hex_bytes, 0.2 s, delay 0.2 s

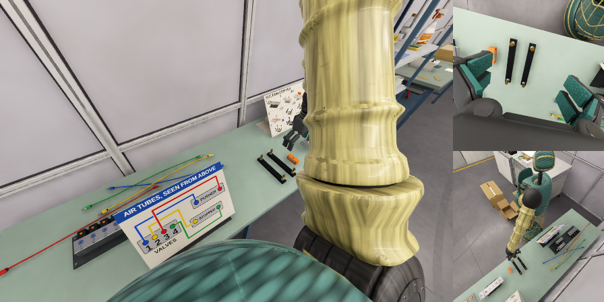R 328 547 579, 0 100 0, -87 0 -50, 112. Base. Head -30 46. Camera 834, 0 72 69, 100 0 0

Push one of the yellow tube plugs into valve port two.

80080080080080080000280A80194C800800
